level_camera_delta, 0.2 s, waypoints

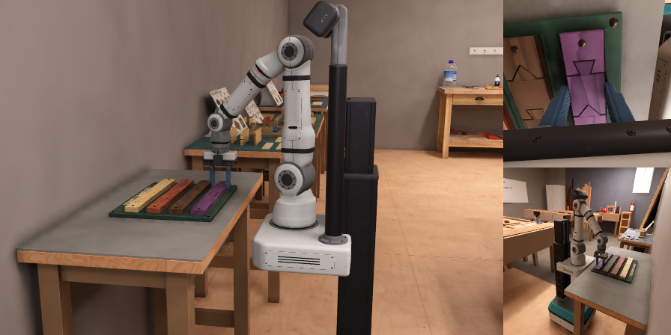R -111 468 1909, 0 100 -1, 99 0 -17, 43. Base. Camera 505, 0 21 98, 100 0 0

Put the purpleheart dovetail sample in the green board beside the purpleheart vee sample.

R500500500500499500511
